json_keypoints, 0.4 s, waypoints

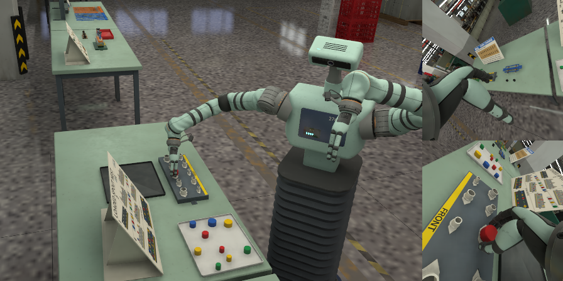R 226 -595 45, -1 -1 -100, 91 41 -2, 41, tips 13 12 104, 18 66 105, 3 66 105. L 523 120 484, 0 0 -100, -100 0 0, 81, tips 13 10 103, 18 -89 104, 3 -90 105. Base. Camera 1697 281 1056, -81 -39 -44, -45 89 4
{"right": {"points": [228.2, -594.4, 165.5, 198.6, -607.9, 46.0, 254.3, -582.6, 45.0], "thumb": [12.9, 12.2, 104.4], "index": [17.7, 65.8, 105.1], "middle": [3.0, 66.2, 104.8]}, "left": {"points": [522.7, 119.8, 604.2, 472.4, 120.2, 484.2, 573.0, 120.2, 484.2], "thumb": [12.7, 10.3, 103.3], "index": [17.8, -89.0, 104.3], "middle": [3.5, -89.5, 105.2]}, "base": [0.0, 0.0, 0.000]}

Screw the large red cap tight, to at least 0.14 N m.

{"right": {"points": [227.7, -596.5, 167.4, 208.5, -621.1, 47.5, 246.4, -572.4, 47.3], "thumb": [12.8, 12.3, 104.4], "index": [17.7, 66.2, 105.1]}, "left": {"points": [522.7, 120.1, 604.2, 472.3, 120.1, 484.3, 572.9, 120.1, 484.1]}, "base": [0.0, 0.2, 0.001]}
